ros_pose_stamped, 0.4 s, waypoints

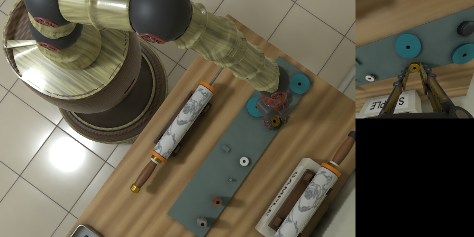R 641 159 35, 33 -9 -94, 28 96 0, 32. Base. Camera 467 -99 1352, -6 7 -100, 83 56 -1
pose: {position: {x: 0.6415, y: 0.1592, z: 0.0348}, orientation: {x: 0.141, y: 0.974, z: -0.023, w: 0.174}}
gripper: {position: 0.0324}
base: {forward: 0.0000, left: 0.0000, turn_left: 0.000}

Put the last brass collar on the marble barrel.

pose: {position: {x: 0.6344, y: 0.1641, z: 0.0757}, orientation: {x: 0.109, y: 0.981, z: -0.040, w: 0.153}}
gripper: {position: 0.0253}
